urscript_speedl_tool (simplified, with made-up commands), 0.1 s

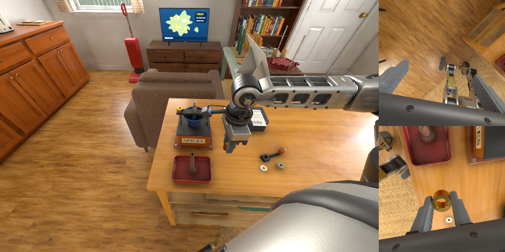R 130 393 294, 0 100 1, -4 -1 100, 29. L -426 121 127, 0 100 0, 89 0 45, 110. Base. Head -27 46. Camera 547, 0 72 70, 100 0 0

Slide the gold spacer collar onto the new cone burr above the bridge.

right: speedl(in_tool([0.051, 0.080, -0.272, 0.06, 0.05, 0.08]), a=5)
right: rq_move(201)
left: speedl(in_tool([0.000, 0.000, 0.000, 0.00, 0.00, 0.00]), a=5)
left: rq_move(0)
set_base([0.000, 0.000, 0.00])
set_head([0.00, 0.00])
